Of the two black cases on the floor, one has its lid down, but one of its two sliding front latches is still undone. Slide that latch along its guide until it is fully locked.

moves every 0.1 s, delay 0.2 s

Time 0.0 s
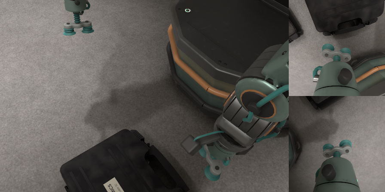C552 R457611390498596471408487464040e462486430 L533629307485599501488498599040e561504285

hold
R503505496498501501500
R508514490496503502500
R515524483493506504500
R520532477489508505500
R523536474488508506500
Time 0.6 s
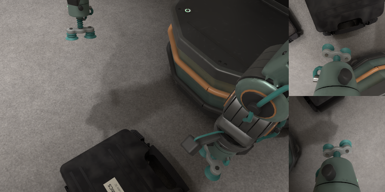C552 R459615387495594467407484467040e462489429 L533629307485599501488498599040e561504285

R524537473487509507500
R524537473487509507500
R523538473487509507500
R523539473487509506500
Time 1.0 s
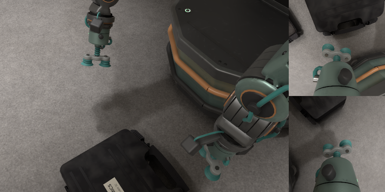C552 R469631376482587453406472483040e459507421 L533629307485599501488498599040e561504285

R522540475487509506500e515561481
R518535480489508506500
R514526485491506505500
R508515491494504503500
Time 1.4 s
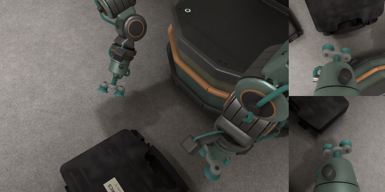C552 R478647365469575442407462501040e463532413 L533629307485599501488498599040e561504285

R503507497
hold
hold
hold
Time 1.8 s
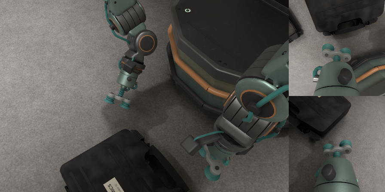C552 R480653362463570439409459508040e467544410 L533629307485599501488498599040e561504285

R498507498
R497516495
R496524493
R496528490
R499526488
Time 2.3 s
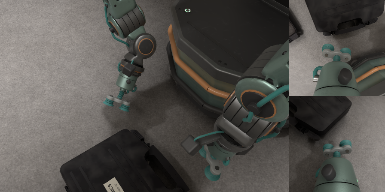C552 R480656361463570439409459508040e468547410 L533629307485599501488498599040e561504285

R503520487
R506512487
R508506488e509507493
R508502490
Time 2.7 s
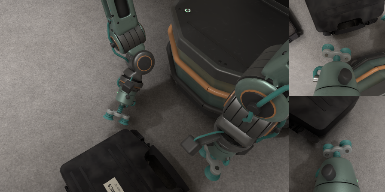C552 R479667356463570439409459508040e473557409 L533629307485599501488498599040e561504285

R508501493
R507500493
R508500493
R507500493
